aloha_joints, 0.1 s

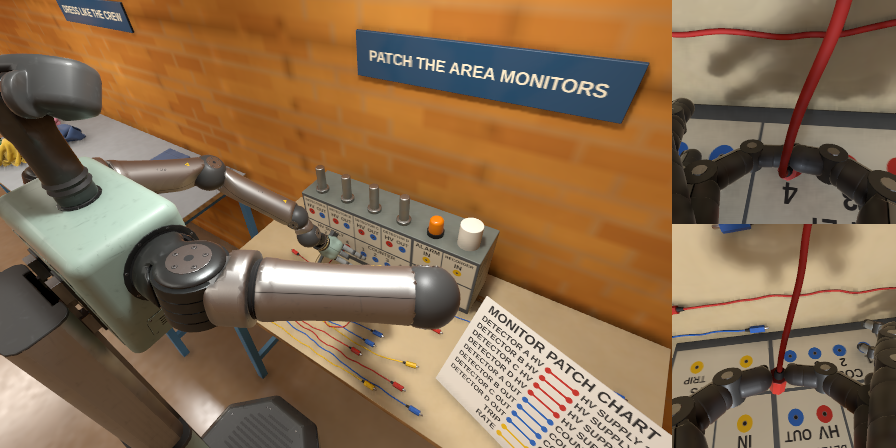R joints 82 58 -131 116 -12 -45 31, 510 -271 154, 58 5 -81, 0 100 6, 8, tips 0 -18 129, 23 82 144, 0 8 132, -23 76 146. L joints 69 -2 -124 57 -30 -28 53, 649 -45 63, 55 -11 -83, 12 99 -5, 0, tips 0 12 125, 23 -77 145, 0 0 127, -23 -78 145. Torso joints 925. Base. Camera -61 -646 1071, 56 48 -68, 59 -80 -9
[1.211, -0.036, -2.157, 0.994, -0.518, -0.491, 0.930, 0.00, 0.000, 0.012, 0.125, 0.023, -0.077, 0.145, 0.000, 0.000, 0.127, -0.023, -0.078, 0.145, 1.435, 1.014, -2.292, 2.030, -0.201, -0.783, 0.539, 0.06, 0.000, -0.018, 0.129, 0.023, 0.082, 0.144, 0.000, 0.008, 0.132, -0.023, 0.076, 0.146, 0.925, 0.000, 0.000, 0.000]

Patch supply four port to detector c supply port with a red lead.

[1.208, -0.042, -2.156, 0.973, -0.516, -0.481, 0.925, 0.00, 0.000, 0.001, 0.121, 0.023, -0.078, 0.145, 0.000, 0.016, 0.116, -0.023, -0.078, 0.145, 1.435, 1.012, -2.291, 2.026, -0.203, -0.779, 0.541, 0.00, 0.000, -0.008, 0.123, 0.023, 0.087, 0.141, 0.000, -0.008, 0.122, -0.023, 0.076, 0.146, 0.925, 0.000, 0.000, 0.000]
